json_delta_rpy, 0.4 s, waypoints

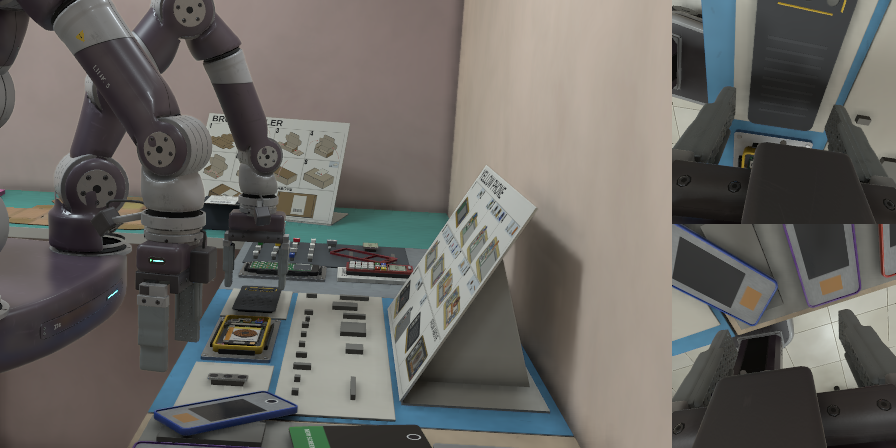R 354 -224 123, 0 0 -100, 0 -100 0, 94. L 296 348 51, 0 -1 -100, 99 16 0, 83. Base. Camera 694 -1142 455, -17 97 -19, 98 18 5

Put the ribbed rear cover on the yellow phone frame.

{"right": {"position": {"x": 0.2, "y": -0.3, "z": -0.1}, "rotation": {"roll": -0.1, "pitch": 0.0, "yaw": 0.0}}, "left": {"position": {"x": -2.0, "y": 35.0, "z": -17.1}, "rotation": {"roll": 1.2, "pitch": 0.2, "yaw": 0.0}}, "base": {"forward": 0.2, "left": -0.4, "turn_left": 0.0}}
